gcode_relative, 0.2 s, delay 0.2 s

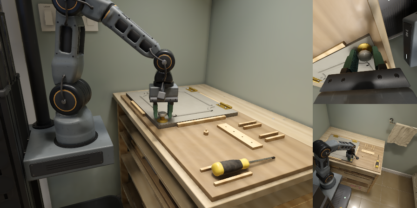R 354 -134 60, -1 0 -100, -96 28 1, 39. Base. Camera 50 -822 362, 36 87 -33, 93 -37 1

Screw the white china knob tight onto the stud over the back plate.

G91 G1 X-0.1 Y0.3 Z-0.2 A0.4 B-0.5 C24.9 S39.1
